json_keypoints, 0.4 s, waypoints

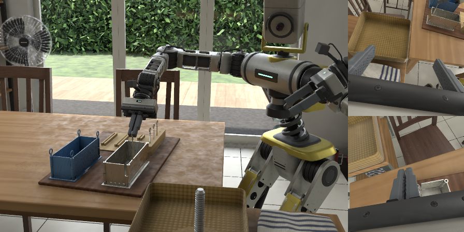R 597 -59 206, 52 56 -64, 73 -68 0, 3. L 339 357 367, 63 -48 -62, -63 -77 -4, 110. Base. Camera 1099 1088 635, -47 -83 -29, -87 49 1
{"right": {"points": [534.6, -126.6, 283.4, 588.9, -51.4, 206.4, 606.0, -67.3, 206.4]}, "left": {"points": [263.8, 414.6, 441.4, 297.7, 307.0, 364.5, 380.0, 407.5, 370.2]}, "base": [0.0, 0.0, 0.000]}

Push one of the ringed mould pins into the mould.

{"right": {"points": [540.3, -132.4, 280.1, 595.8, -57.6, 203.7, 610.5, -71.2, 203.7]}, "base": [-0.2, 0.1, 0.000]}
